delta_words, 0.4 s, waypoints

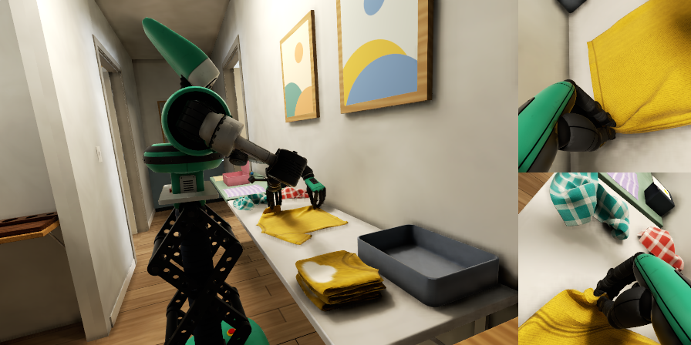R 29 369 1184, 2 100 2, -8 -2 100, 0, tips 15 47 121, 24 55 125, 5 56 125, -13 50 122, -28 51 110. L 239 382 1198, -2 100 4, -47 -4 88, 0, tips 15 -41 125, 21 -53 126, 2 -49 125, -12 -47 122, -28 -49 109. Base. Camera 408, -1 16 99, 100 9 0

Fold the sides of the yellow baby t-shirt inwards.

R right 6 up 17 near 21 tipaway 0t505526485i495480490m500488494r500500500l500500500 L right 2 up 8 near 5 tipaway 2 cw 1 tipleft 1t505459477i498524488m503510495r500500500l500501500 B500500500
